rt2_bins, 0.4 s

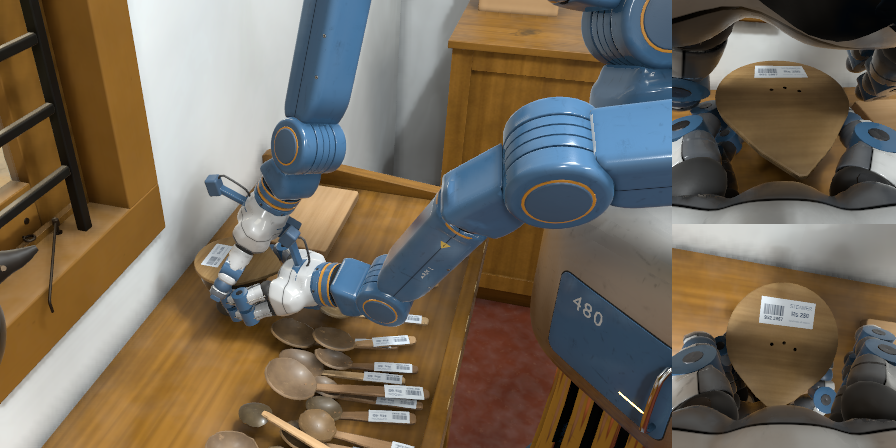R 484 -396 874, 35 -37 -86, -65 -76 6, 115, tips 0 -77 113, 15 75 115, -15 75 115. L 472 -381 838, 57 -79 -23, -79 -60 13, 84, tips 0 55 116, 15 -55 117, -15 -50 117. Camera 731 377 1448, -39 -74 -55, -89 46 -1

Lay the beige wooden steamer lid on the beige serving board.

0 128 128 128 128 128 128 26 128 140 130 128 117 131 128 117 131 128 128 128 128 128 128 101 128 128 128 128 128 128 128 128 128
